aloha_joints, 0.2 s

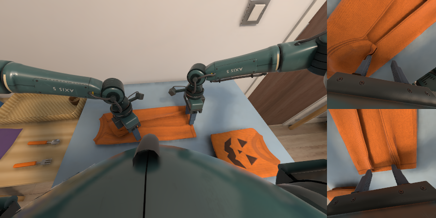R joints 99 36 -120 104 -79 68 -28, 403 -159 34, -17 0 -99, 99 1 -17, 56. L joints 97 33 -117 116 -84 62 23, 344 92 41, -15 -10 -98, -80 -57 18, 56. Torso joints 365. Base. Head -6 52. Camera 104 -8 486, 62 -6 -78, -10 -99 0
[1.701, 0.577, -2.043, 2.024, -1.468, 1.084, 0.404, 0.51, 1.726, 0.627, -2.102, 1.816, -1.383, 1.189, -0.494, 0.51, 0.365, 0.000, 0.000, 0.000, -0.100, 0.902]

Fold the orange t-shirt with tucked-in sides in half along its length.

[1.696, 0.564, -2.046, 2.047, -1.486, 1.076, 0.444, 0.51, 1.726, 0.636, -2.108, 1.848, -1.397, 1.181, -0.469, 0.51, 0.365, 0.000, 0.000, 0.000, -0.101, 0.901]
